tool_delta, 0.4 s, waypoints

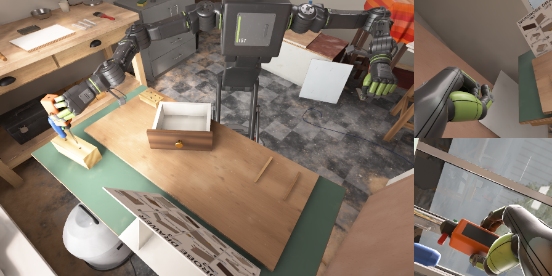R -496 515 580, -94 33 -3, 3 -2 -100, 36, tips 16 21 124, 23 73 125, 6 72 125, -10 42 56, -22 41 51. L 566 496 619, -14 87 -48, 26 50 83, 0, tips 35 -65 102, 21 -42 64, 5 -40 64, -10 -37 59, -22 -38 54. Base. Camera 1594, 1 74 67, 100 -1 0

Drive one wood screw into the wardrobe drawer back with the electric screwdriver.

R482500494500500500485t503545480i498476492m499478491r500500500l501499501 L500500500t500500500i500500500m500500500r500500500l500500500 B500500500
